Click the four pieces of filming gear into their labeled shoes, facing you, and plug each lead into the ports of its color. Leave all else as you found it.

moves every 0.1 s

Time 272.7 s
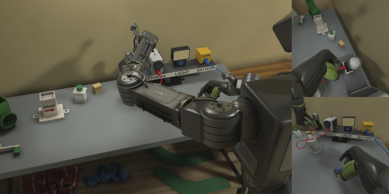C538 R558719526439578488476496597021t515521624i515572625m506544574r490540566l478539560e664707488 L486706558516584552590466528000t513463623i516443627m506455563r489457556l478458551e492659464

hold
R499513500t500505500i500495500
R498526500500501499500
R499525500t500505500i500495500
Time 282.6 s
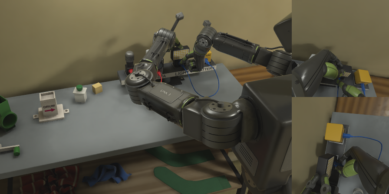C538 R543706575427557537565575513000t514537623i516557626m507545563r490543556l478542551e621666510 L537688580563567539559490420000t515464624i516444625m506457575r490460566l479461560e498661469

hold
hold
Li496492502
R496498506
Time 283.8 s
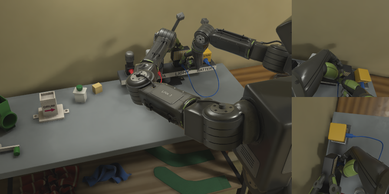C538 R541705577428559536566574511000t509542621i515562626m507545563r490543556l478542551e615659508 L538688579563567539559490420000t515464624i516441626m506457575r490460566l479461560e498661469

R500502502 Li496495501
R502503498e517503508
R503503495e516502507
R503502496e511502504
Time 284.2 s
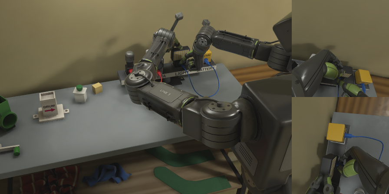C538 R542705576427557537565575513000t511540622i516560626m507545563r490543556l478542551e621660511 L537689580564567538559489420000t515464624i517447624m506457575r490460566l479461560e498661469

R502502497t508530484i508461479e504501502 Li495488502
Li495486503
Li495485503
R501501498 Li494485503
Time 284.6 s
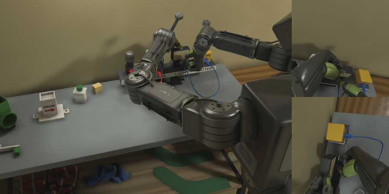C538 R542706576427557538565575513000t511540622i516559626m507545563r490543556l478542551e622660512 L537688580564567538559489420000t515464624i516446624m506457575r490460566l479461560e498661469

Rt505524489i505470486 Li494484503
Rt501508497i501489497 Li494484503
R501500498t500499500i500501500 Li494483503
R501500499t500497500i500503500 Li494482503
R501499499t500496500i499505499
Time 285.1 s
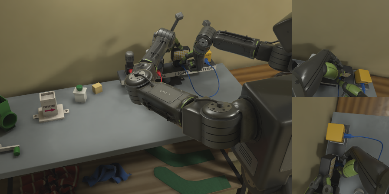C538 R542706576427557537565575513001t511537623i516562627m507545563r490543556l478542551e622660511 L537688580564567538559489420000t515464624i516445625m506457575r490460566l479461560e498661469

R504497497t502482501i499516498m500499505r500499502l501498502 Li494482502
R509494494t503478502i499519499m500499504r500498507l500499503e516497506 L501513499i494482502
R516489490t503483501i500513499m500498507l501498506 L502504499i494482502
R523483488i500504500m499500506r500499503 L502493497i494482503
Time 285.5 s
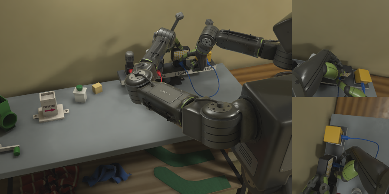C538 R545703573427557537565575513029t514517624i515580625m507543568r490541562l478540555e629659514 L538688580563568537559489420000t515464624i516442625m506457575r490460566l479461560e498660469

R529475491m499500506r500500502l500500503 L500482494i494483503
R534466495r500500502l500500502 L497475488
R537461495 L489474475i501510499e479488484
R539463491r500500502 L482479463i502515498
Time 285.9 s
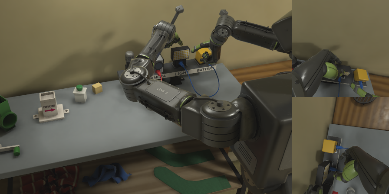C538 R559690571427557537565575513032t514514624i515580625m506543574r490540565l479539559e645655518 L536680575563569536559488421007t515464624i514428628m506457575r490460566l479461560e493656465

R538473480l500500501e535503501 L477483458i502513497
R534483471e528525496 L476484458i501506498
R525495471e515539492 L477485458
R516502476e504538491 L479486460i500501500
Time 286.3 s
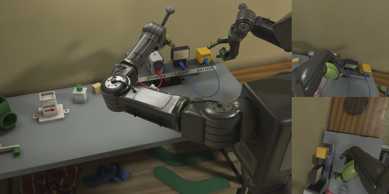C538 R573683561427557537565575513032t514514624i515580625m506543574r490540566l478539560e657663517 L526674557563569537560488421000t515464624i516442625m506457575r490460566l479461560e480654450

R508503486e500523494 L482487468
L487491477
L494495488
L499498496
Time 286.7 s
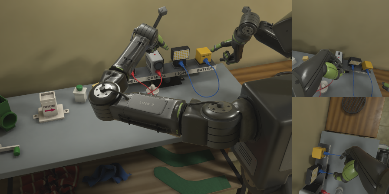C538 R575683557427557537565575513032t514514624i515580625m506543574r490540566l478539560e657669515 L519670547563569536560488421000t515464624i516442625m506457575r490460566l479461560e475652440

hold
hold
hold
hold
R501499498
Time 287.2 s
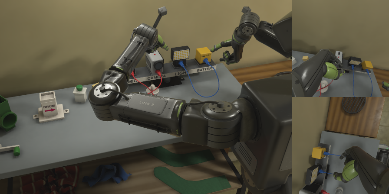C538 R575684557427557537565575513032t514514624i515580625m506543574r490540566l478539560e657669515 L519670547563569536559487421000t515464624i516442625m506457575r490460566l479461560e475652440

hold
hold
hold
R492505502501500499500t501512500i500488500 L507503509
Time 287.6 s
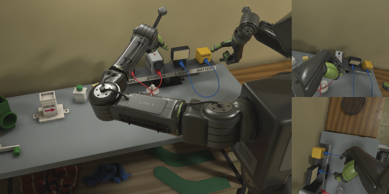C538 R575684557427557537565575513031t515515624i515579625m506543574r490540566l478539560e657669515 L519670547563569536559487421000t515464624i516442625m506457575r490460566l479461560e475652440

R482512506502500498500 L514508521
R472518510503500497500t500511500i500488500 L520513533
R466522512503500496500t500502500i500495500 L523516539
R463523512504500495500t500502500i500496500 L526517541
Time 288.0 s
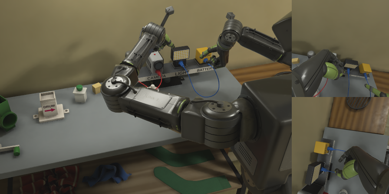C538 R562693562430560539569570516013t515526624i515566626m506543574r490540566l478539560e646670515 L528676562563569536559487420000t515464624i516442625m506457575r490460566l479461560e482655452

R464523512504500496500t500502500 L526517541
R469520510503500497500t500503500 L524516538e532502535
R475517509503500497500t500503500i500495499 L522516533
R482513508t501511497i502487496m500500498r500500498l501500498 L514516522
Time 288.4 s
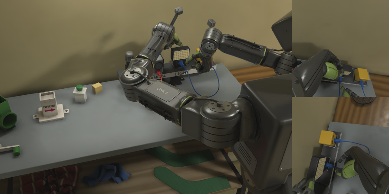C538 R549702567433562542573566519008t515529624i516562625m506543574r490540566l478539560e631669512 L537684578563569536559487420000t515464624i516442625m506457575r490460566l479461560e495657467

R486511507t500501500i500501500m500500501r499500500l501500500 L507518510
R488509507i499505501r500500501e484492497 L502515502
R490508506r500500501l500500501e487489498 L501512500500500500500
R495504504e491492499 L500512499
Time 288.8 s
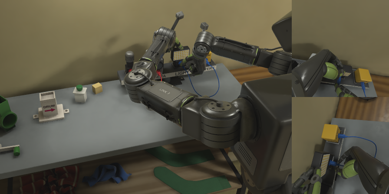C538 R543706570433562542573566519008t515530624i516563625m506543575r490540566l479539560e624667510 L538688580564568537559488420000t515464624i517446624m506457575r490460566l479461560e498660469

R499501501 L501514499i499497501
L501514499i499495502
Li498493502
Li498491503
Li497489503
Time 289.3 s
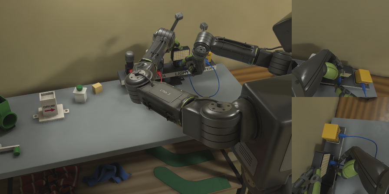C538 R543706570433561542573566519008t515530624i515563625m506543575r490540566l479539560e623666510 L537689580564567538559489420000t515464624i517448624m506457575r490460566l479461560e498660469

Li497488503
Li497487503
R501500501 Li496486503
Li496485504
Li496484504
Li496483504
Li496483504
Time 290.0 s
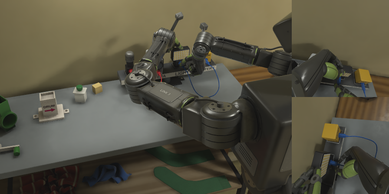C538 R543706570433561542573566519008t515530624i515563625m506543575r490540566l479539560e623666510 L538689580564567538559489420000t515464624i517447624m506457575r490460566l479461560e498660469

Li496482504
Rt500504500i500496500 Li495481504
R501501501 Li495480503
R501502501501500500500t500504500i500496500e501496502 Li495479503
Rt500504500i501496500e501494503
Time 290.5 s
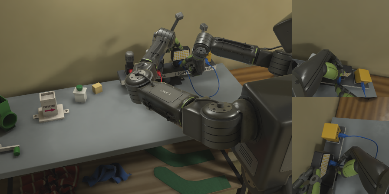C538 R543707570433561542573566520003t515534624i516560625m506543575r490540566l479539560e623666510 L538689580564567537559489420000t515464624i516446624m506457575r490460566l479461560e498660469

R501499501500500500500i501496500 Li495478504
Rt499504500i500496500 Li495477504
R500499501t500504500i500496500e499495501
R500500502t500504500i500501500e499492502 L501515499i495476503
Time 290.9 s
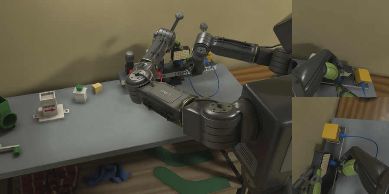C538 R543706570433561543573566520000t515538625i516557626m506543575r490540566l479539560e623664511 L538688580564567537559489420000t515464624i516445625m506457575r490460566l479461560e498660469

R499500504t500505498i501493497m500500499e498494500
R498500508t502518493i504480492m500500497r500500498l500500498e491495499 Li495476503
R496499511t504530485i506469484r500500497 Li495476503
R494498515t505533483i504465481m500500497r500500497l501500497 Li495477503
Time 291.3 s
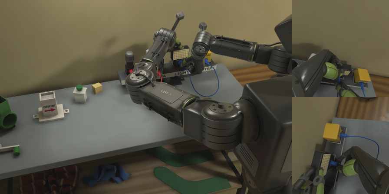C538 R543706572434562542573566519000t512539624i520556626m506543572r490540564l479539558e621661510 L538688579564567538559490420002t515464624i516437626m506457575r490460566l479461560e498660469

R492499516i500466480m501500497r500500497 Li495482502
R491501515t509532484m501500497r500500497l501501497 Li495485501
R493502514i507466481m500500497r500500497 Li495490500
R495503513t511532484m500500497r500500497l500500498 Li495494500
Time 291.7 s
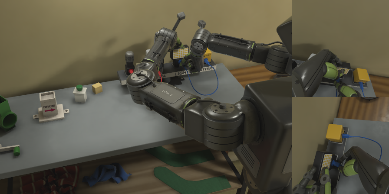C538 R542705573434562542573566519000t507540623i516556626m507543568r490540560l479540555e617660509 L539687579564567538559491419006t515464624i515430628m506457575r490460566l479461560e499660469

Rm500500497r500501497l500500498 Li496498500
Li496500499
R496504508m500500497r500501498l500501498 Li496501499
R499504502e508498505 Li496503499
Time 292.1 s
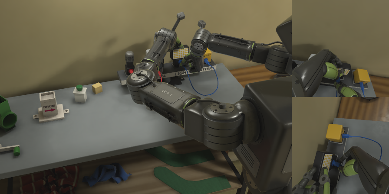C538 R542705573434562542573566519000t507540623i516556626m507544565r490541557l479541552e617660509 L538687580563567539559491420004t515464624i516435627m506457575r490460566l479461560e499660469

R502505498e514498507 Li497504499
R503503496m500501499r499501499l500501499e512500506 Li497501499
R503501496
R501499497
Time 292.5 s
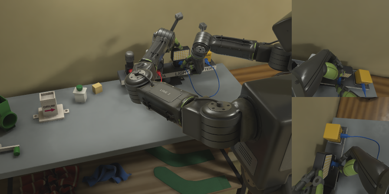C538 R543707572433561543573566519000t508540623i516556626m507544563r490542556l478542551e622660512 L537689581564567538559489420000t515465624i517449623m506457575r490460566l479461560e498660469

Lt500499500i497491503
Lt500493498i499499501m500500498r500500499l500500499
Lt501487495i501505498m500500497r500500497l501500497
Lt501485495i501507497m500500497
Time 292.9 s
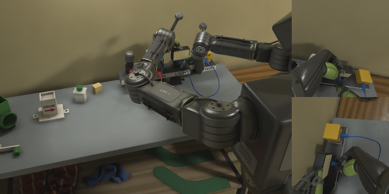C538 R543707572433561543573566519000t509540623i516556626m507544563r490542556l478542551e622660512 L537689580564567537559488420000t516464624i518451622m506457572r490460564l479461558e498660469

Lt501489496i501503499m500500497r500500497l501499497
R501499498 Li500501500m500500497r500500497
Lm500500497r500500497l500500498
Lm500500497r500500497l500500498
Rr500501500
Rt508519491i504478489m500500502r500500501l500499501 Lt499495498i499495501m500501500r500499500l501500500
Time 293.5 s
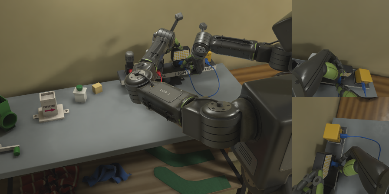C538 R543707572433561543573566519000t509539623i516556626m507545563r490542556l478542551e623660512 L537689580564567537559488420000t517463624i518452622m506456567r490460559l479460554e498660469

Rt506495499i500503498m500500504r500499504l501498505 Lt499505500i498486503m500500502r500500503l501501502
Rt506477501i499521500m500500507r500499506 Lt498512501i497480504r500501504l500501505
Rt506474501i499525500m500499505r500499505l501499506 Lt499513501i497478504m500500502
Rt503479501i499521500m500500503r500500502 Lt499511501i496475505m500500502r500500502
